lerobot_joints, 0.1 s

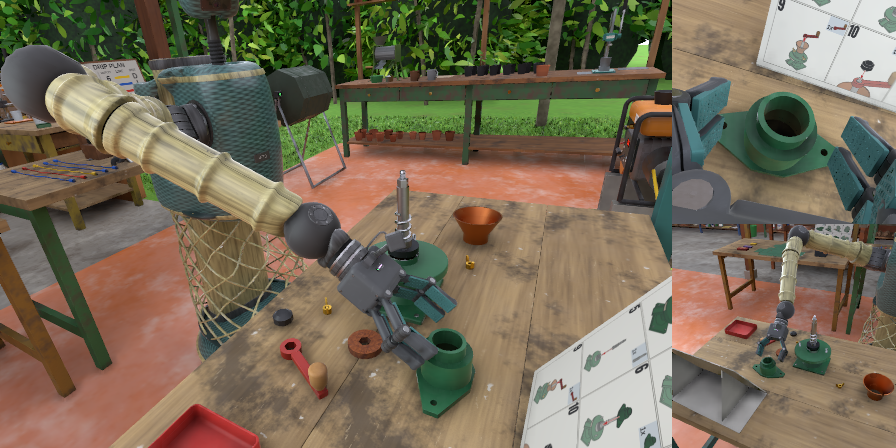R joints 119 42 36 89 -134 -14 -101, 999 -331 74, 80 19 -57, 23 -97 -1, 95. Torso joints 505. Base. Camera 1207 -730 453, -63 66 -41, 74 66 -8
{"j1.pos": 118.9, "j2.pos": 42.3, "j3.pos": 36.1, "j4.pos": 89.4, "j5.pos": -134.5, "j6.pos": -14.4, "j7.pos": -101.2, "grip.pos": 85, "t1.pos": 505.4, "forward.pos": 0.0, "left.pos": 0.0, "turn_left.pos": 0.0}

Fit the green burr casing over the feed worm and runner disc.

{"j1.pos": 116.0, "j2.pos": 40.9, "j3.pos": 37.4, "j4.pos": 86.2, "j5.pos": -135.3, "j6.pos": -13.6, "j7.pos": -100.5, "grip.pos": 85, "t1.pos": 505.5, "forward.pos": 0.0, "left.pos": 0.0, "turn_left.pos": 0.0}
